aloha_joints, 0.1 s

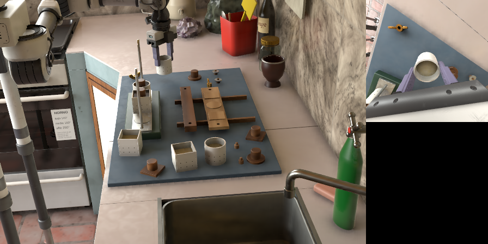R joints -90 105 89 101 -105 -88 35, 638 313 94, 0 0 -100, 71 70 0, 57. Torso joints 671. Base. Camera 641 -1421 767, 3 88 -48, 100 -6 -6
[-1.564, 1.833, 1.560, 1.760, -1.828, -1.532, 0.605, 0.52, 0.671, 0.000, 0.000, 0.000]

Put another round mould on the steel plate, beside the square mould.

[-1.532, 1.874, 1.517, 1.819, -1.883, -1.536, 0.505, 0.44, 0.671, 0.000, 0.000, 0.000]
